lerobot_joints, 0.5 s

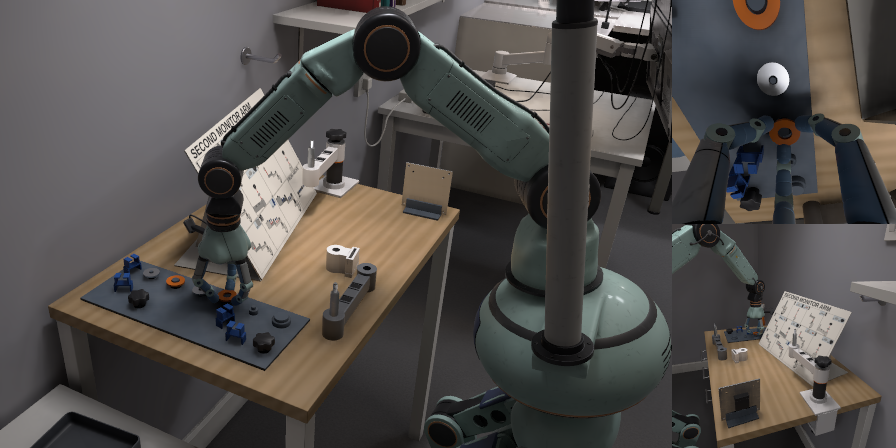R joints -24 39 89 -6 43 158, 483 230 809, 0 0 -100, -64 -77 0, 30, tips 0 -22 146, 20 12 146, -20 12 146. Torso joints 225. Base. Camera -130 1076 1529, 37 -80 -48, -90 -44 5
{"j1.pos": -24.2, "j2.pos": 39.2, "j3.pos": 89.2, "j4.pos": -5.9, "j5.pos": 42.6, "j6.pos": 158.0, "grip.pos": 21, "thumb_x.pos": 0.0, "thumb_y.pos": -22.1, "thumb_z.pos": 146.4, "index_x.pos": 19.7, "index_y.pos": 11.6, "index_z.pos": 146.1, "middle_x.pos": -20.4, "middle_y.pos": 11.6, "middle_z.pos": 146.1, "t1.pos": 224.9, "forward.pos": 0.0, "left.pos": 0.0, "turn_left.pos": 0.0}

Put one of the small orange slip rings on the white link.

{"j1.pos": -20.0, "j2.pos": 26.8, "j3.pos": 96.6, "j4.pos": -4.5, "j5.pos": 47.3, "j6.pos": 152.6, "grip.pos": 10, "thumb_x.pos": 0.0, "thumb_y.pos": -13.9, "thumb_z.pos": 143.3, "index_x.pos": 10.9, "index_y.pos": 6.7, "index_z.pos": 142.1, "middle_x.pos": -11.3, "middle_y.pos": 6.8, "middle_z.pos": 142.1, "t1.pos": 225.0, "forward.pos": 0.0, "left.pos": 0.0, "turn_left.pos": 0.0}
